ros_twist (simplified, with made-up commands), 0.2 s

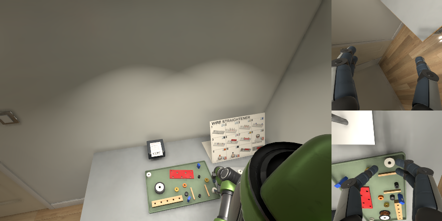R 320 -513 859, 0 0 -100, -91 41 0, 38, tips 0 -28 146, 12 27 147, -12 27 147. L 401 277 1037, 73 13 -67, -66 -12 -74, 126, tips 0 75 145, 12 -74 147, -12 -74 147. Base. Camera 105 -44 1771, 67 -39 -63, -51 -86 0

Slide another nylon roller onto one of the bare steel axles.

right_twist: {linear: {x: -0.007, y: 0.010, z: -0.012}, angular: {x: 0.04, y: 0.01, z: -0.19}}
right_gripper: {position: 0.037}
right_thumb: {thumb_x: 0.000, thumb_y: 0.000, thumb_z: 0.000}
right_index: {index_x: 0.000, index_y: 0.000, index_z: 0.000}
right_middle: {middle_x: 0.000, middle_y: 0.000, middle_z: 0.000}
left_twist: {linear: {x: 0.000, y: 0.000, z: 0.000}, angular: {x: 0.00, y: 0.00, z: 0.00}}
left_gripper: {position: 0.126}
left_thumb: {thumb_x: 0.000, thumb_y: 0.000, thumb_z: 0.000}
left_index: {index_x: 0.000, index_y: 0.000, index_z: 0.000}
left_middle: {middle_x: 0.000, middle_y: 0.000, middle_z: 0.000}
cmd_vel: {linear: {x: 0.000, y: 0.000}, angular: {z: 0.00}}
